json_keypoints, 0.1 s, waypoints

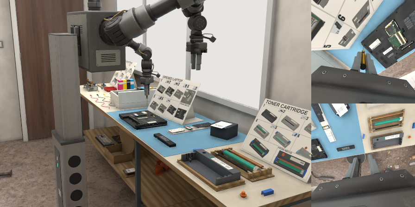R 450 -290 1242, 0 0 -100, -1 -100 0, 30. L 567 453 959, 0 0 -100, -86 -51 0, 14. Base. Camera -498 -1609 1457, 47 85 -24, 88 -48 0
{"right": {"points": [449.5, -289.9, 1361.7, 449.7, -265.1, 1241.7, 449.5, -315.0, 1241.7]}, "left": {"points": [567.0, 453.6, 1079.3, 553.0, 444.8, 959.3, 581.9, 462.0, 959.4]}, "base": [0.0, 0.0, 0.000]}

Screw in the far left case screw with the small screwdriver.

{"right": {"points": [450.2, -290.9, 1361.4, 449.8, -266.3, 1241.3, 449.1, -316.2, 1241.4]}, "left": {"points": [566.6, 452.3, 1079.9, 566.2, 442.5, 959.9, 568.0, 462.4, 959.9]}, "base": [0.0, 0.0, -0.001]}
